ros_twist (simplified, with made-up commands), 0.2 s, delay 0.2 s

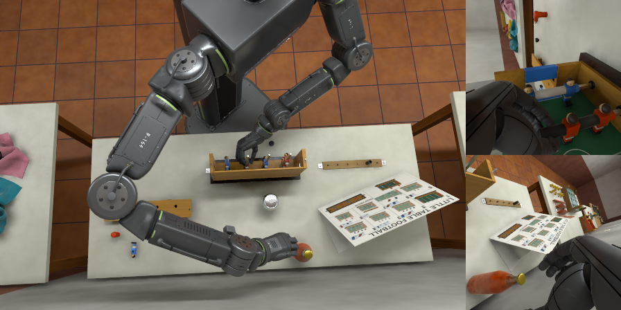R 503 -321 988, 33 -9 -94, 26 97 0, 50, tips 13 8 104, 18 71 105, 4 71 105, -11 71 102, -23 73 91. L 248 -181 784, 57 -48 -66, 64 77 0, 12, tips 12 -26 105, 18 -51 106, 3 -49 106, -10 -43 102, -24 -45 92. Base. Camera 387 -371 1946, -16 14 -98, 68 73 0

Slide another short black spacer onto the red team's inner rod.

right_twist: {linear: {x: 0.000, y: 0.000, z: 0.000}, angular: {x: 0.00, y: 0.00, z: 0.00}}
right_gripper: {position: 0.051}
right_thumb: {thumb_x: 0.000, thumb_y: 0.000, thumb_z: 0.000}
right_index: {index_x: 0.000, index_y: 0.000, index_z: 0.000}
right_middle: {middle_x: 0.000, middle_y: 0.000, middle_z: 0.000}
right_ring: {ring_x: 0.000, ring_y: 0.000, ring_z: 0.000}
right_little: {little_x: 0.000, little_y: 0.000, little_z: 0.000}
left_twist: {linear: {x: -0.070, y: 0.088, z: 0.066}, angular: {x: 0.10, y: 0.04, z: 0.04}}
left_gripper: {position: 0.040}
left_thumb: {thumb_x: 0.000, thumb_y: 0.039, thumb_z: -0.005}
left_index: {index_x: -0.003, index_y: -0.045, index_z: -0.003}
left_middle: {middle_x: 0.000, middle_y: -0.063, middle_z: -0.007}
left_ring: {ring_x: -0.001, ring_y: -0.082, ring_z: -0.001}
left_little: {little_x: 0.004, little_y: -0.064, little_z: 0.003}
cmd_vel: {linear: {x: 0.000, y: 0.000}, angular: {z: 0.00}}
